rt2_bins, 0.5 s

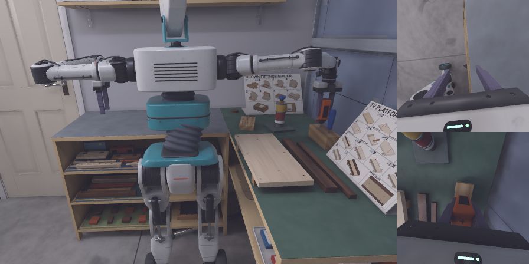R 182 -752 149, 0 0 -100, -1 -100 0, 42. L 302 421 172, 0 0 -100, 100 3 0, 81. Base. Camera -1040 -46 542, 93 -3 -36, -4 -100 -2

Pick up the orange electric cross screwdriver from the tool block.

0 128 128 143 128 128 128 192 128 128 128 128 128 128 95 128 128 128
